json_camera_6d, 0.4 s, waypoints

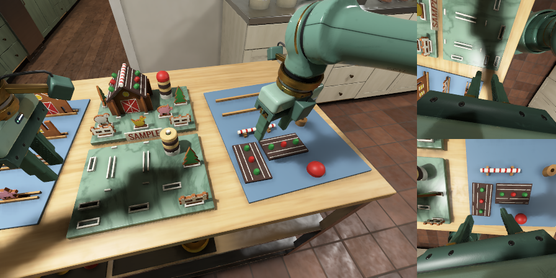R 142 -23 431, -6 58 81, 88 -36 32, 60. L -267 47 323, 0 66 75, 20 74 -65, 23. Base. Head -12 49. Camera 454, 0 -66 -75
{"right": {"position": [0.142, -0.023, 0.431], "rotation": [-0.475, -0.729, 0.493, 0.878, -0.356, 0.319], "gripper": 0.060}, "left": {"position": [-0.267, 0.047, 0.323], "rotation": [0.979, -0.152, 0.138, 0.205, 0.736, -0.645], "gripper": 0.023}, "base": [0.000, 0.000, 0.000], "head": [-0.202, 0.851]}

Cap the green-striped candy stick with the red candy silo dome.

{"right": {"position": [0.281, 0.042, 0.469], "rotation": [-0.487, -0.666, 0.565, 0.873, -0.368, 0.318], "gripper": 0.060}, "left": {"position": [-0.267, 0.047, 0.323], "rotation": [0.979, -0.151, 0.139, 0.205, 0.736, -0.645], "gripper": 0.023}, "base": [0.000, 0.000, 0.000], "head": [-0.201, 0.851]}
